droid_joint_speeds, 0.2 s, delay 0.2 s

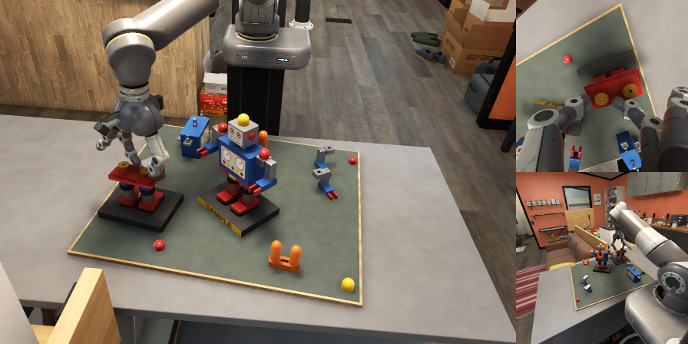R joints -4 59 -46 62 14 87 64, 725 -225 167, -1 -2 -100, -59 -80 2, 37, tips 0 -32 176, 30 119 162, 0 28 178, -30 122 159. Torso joints 788. Base. Camera 1499 43 752, -80 -1 -60, -4 100 5

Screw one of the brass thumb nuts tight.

[0.09, -0.04, 0.20, 0.00, -0.11, -0.11, -0.77, 0.78, 0.000, 0.000, 0.000, 0.000, 0.004, -0.007, 0.000, 0.000, 0.000, 0.000, 0.000, 0.000, 0.001, 0.000, 0.000, 0.00]
